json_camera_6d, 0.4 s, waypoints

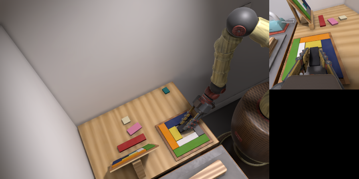R 287 197 1305, -54 77 34, -38 -58 72, 38. Base. Camera 1239, -14 -60 -79
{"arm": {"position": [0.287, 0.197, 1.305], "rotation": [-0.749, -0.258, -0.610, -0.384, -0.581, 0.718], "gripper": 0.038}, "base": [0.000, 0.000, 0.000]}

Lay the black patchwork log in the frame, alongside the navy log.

{"arm": {"position": [0.288, 0.205, 1.313], "rotation": [-0.720, -0.290, -0.630, -0.392, -0.580, 0.714], "gripper": 0.030}, "base": [0.000, 0.000, 0.000]}
